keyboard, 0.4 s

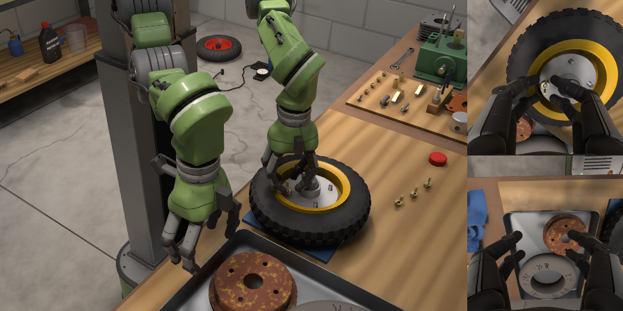R -47 588 534, 1 100 1, 58 -1 81, 72, tips 19 -44 147, 18 44 147, -18 44 147, -18 -44 147. L 112 654 763, 1 100 0, 99 -1 16, 16, tips 18 15 147, 18 -16 147, -18 -17 147, -18 16 147. Base. Camera 1566, 0 61 79, 100 0 0

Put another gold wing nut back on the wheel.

L> d33 r32 w10 x1 index 0 1 -1 middle 0 3 -1 ring 0 -1 0
